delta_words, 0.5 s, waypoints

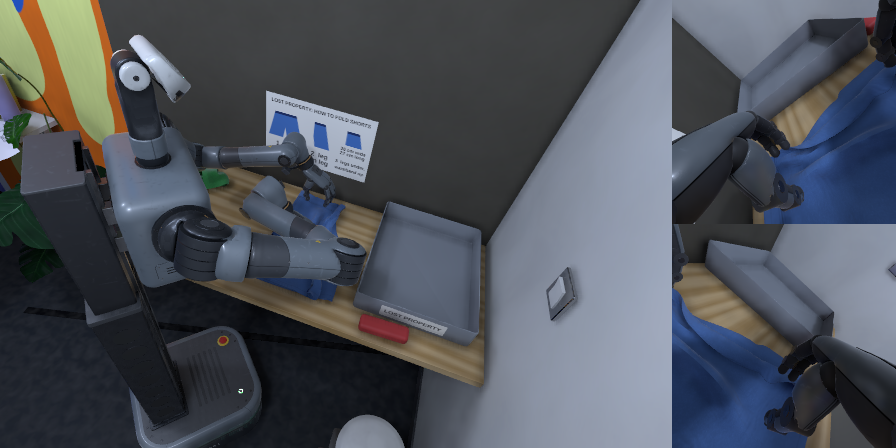R 4 854 795, 0 100 0, 97 0 -22, 51, tips 17 13 124, 27 81 125, 6 81 125, -16 81 121. L 46 847 1010, 1 100 2, -97 0 23, 52, tips 17 -13 124, 27 -81 125, 6 -81 125, -16 -81 121. Base. Camera 954, 9 69 72, 99 -14 0

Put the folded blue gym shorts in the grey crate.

R right 5 near 14 cw 2 open 1t500500500i500500500m500500500r500500500 L right 11 near 15 cw 2 close 1t499500500i500500500m500500500r500500500 B502500509
